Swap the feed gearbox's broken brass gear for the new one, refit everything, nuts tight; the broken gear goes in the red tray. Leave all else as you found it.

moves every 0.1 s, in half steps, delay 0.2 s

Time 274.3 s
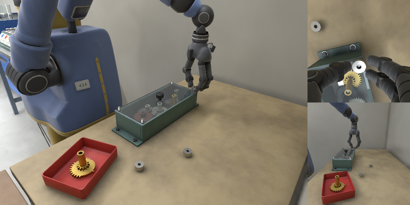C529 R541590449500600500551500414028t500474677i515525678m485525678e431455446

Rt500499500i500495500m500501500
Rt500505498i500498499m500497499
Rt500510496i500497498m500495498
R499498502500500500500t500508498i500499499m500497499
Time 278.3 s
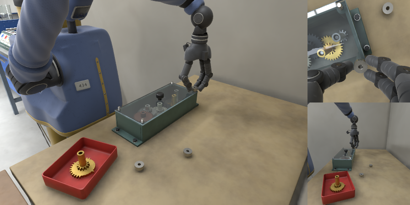C529 R541590448500600500586500551023t500477676i515523678m485522678e448485390

R501496502500396500500i500501500e485470529
R502498501500396500500t500499500i500501500m500501500
R503498503500394500500t500499500i500501500e486472533
R503498503501392502500t500499500
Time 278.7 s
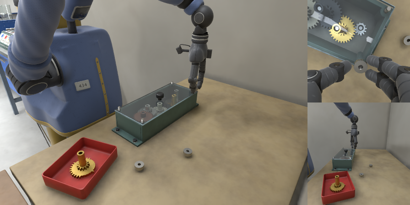C529 R541590448500600500537500593027t500474676i515524678m485524678e444478396

R503496503501392502500e485472539
R503498503502394499500
R503498503502392499500e483472539
R501498502500392500500
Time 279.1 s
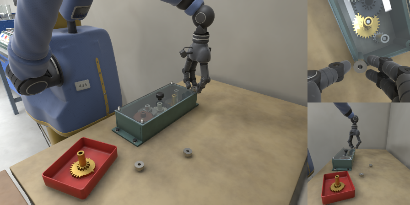C529 R542590448500600500452500588029t500473676i515525678m485525678e441472404

R501496504500392500500
R502498506500392500500e487476545
R501498504500392500500
R499496504500392500500e486478549
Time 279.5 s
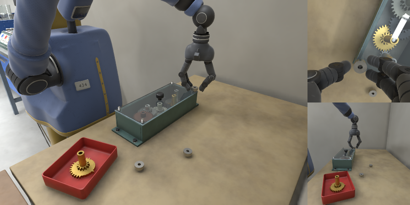C529 R542590448500600500404500528029t500473676i515525678m485525678e438466413

R499498504502392499500
R499498504502392499500e488482549
R497498505500392500500
R497498505500392500500
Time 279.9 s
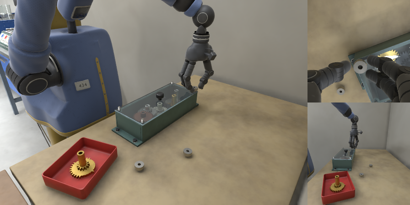C529 R542590449500600500412500452029t500473676i515525678m485525678e435461424

R499496504500394500500
R499498502500392500500e496488555
R497498503501392502500
R497496503501392502500
